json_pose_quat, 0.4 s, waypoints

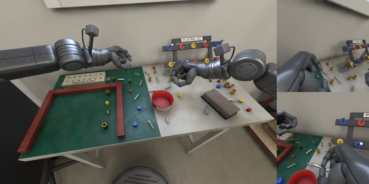R 496 -89 85, -21 63 -75, 95 31 -1, 0, tips 18 36 106, 19 54 108, 6 45 63, -10 43 56, -22 42 51. L 542 91 133, 8 -78 -62, -100 -6 -5, 11, tips 17 -28 107, 17 -66 108, 6 -43 74, -10 -41 66, -21 -39 60. Base. Camera 162 10 405, 64 9 -76, 12 -99 -2
{"right": {"position": [0.496, -0.089, 0.085], "rotation": [0.289, -0.552, -0.755, -0.207], "gripper": 0.000, "thumb": [0.018, 0.036, 0.106], "index": [0.019, 0.054, 0.108], "middle": [0.006, 0.045, 0.063], "ring": [-0.010, 0.043, 0.056], "little": [-0.022, 0.042, 0.051]}, "left": {"position": [0.542, 0.091, 0.133], "rotation": [0.283, 0.648, -0.623, 0.335], "gripper": 0.011, "thumb": [0.017, -0.028, 0.107], "index": [0.017, -0.066, 0.108], "middle": [0.006, -0.043, 0.074], "ring": [-0.010, -0.041, 0.066], "little": [-0.021, -0.039, 0.060]}, "base": [0.000, 0.000, 0.000]}

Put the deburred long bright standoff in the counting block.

{"right": {"position": [0.529, 0.025, 0.099], "rotation": [0.332, -0.608, -0.653, -0.306], "thumb": [0.018, 0.041, 0.104], "index": [0.020, 0.048, 0.104], "middle": [0.006, 0.045, 0.062], "ring": [-0.010, 0.044, 0.055], "little": [-0.021, 0.041, 0.052]}, "left": {"gripper": 0.012}}
